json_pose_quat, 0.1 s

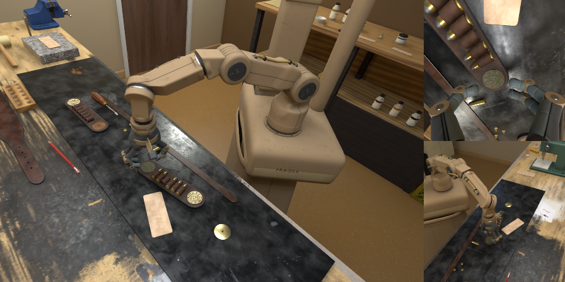R 225 -393 38, 0 0 -100, 48 -88 0, 41, tips 0 -29 108, 10 27 109, -10 26 109. Camera 714 -256 583, -74 5 -67, -3 99 11
{"arm": {"position": [0.225, -0.393, 0.038], "rotation": [0.001, -0.969, -0.245, -0.001], "gripper": 0.041, "thumb": [0.000, -0.029, 0.108], "index": [0.010, 0.027, 0.109], "middle": [-0.010, 0.026, 0.109]}}

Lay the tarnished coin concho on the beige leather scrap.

{"arm": {"position": [0.223, -0.393, 0.031], "rotation": [0.000, -0.970, -0.245, -0.001], "gripper": 0.044, "thumb": [0.000, -0.030, 0.108], "index": [0.010, 0.029, 0.109], "middle": [-0.010, 0.029, 0.109]}}
